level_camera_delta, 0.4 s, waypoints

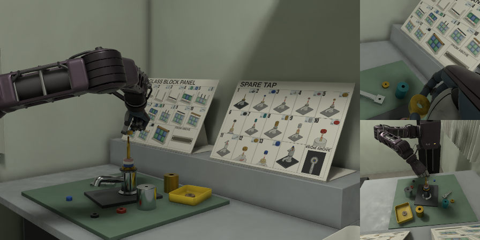R -160 194 1284, -33 94 11, 32 0 95, 14, tips 14 20 91, 14 57 92, 5 38 53, -9 36 48, -18 35 43. Camera 1202, 0 11 99, 100 -1 0

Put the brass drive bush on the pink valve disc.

R500507500500500500496t500501499i501496498m500499502r500499501l501499502
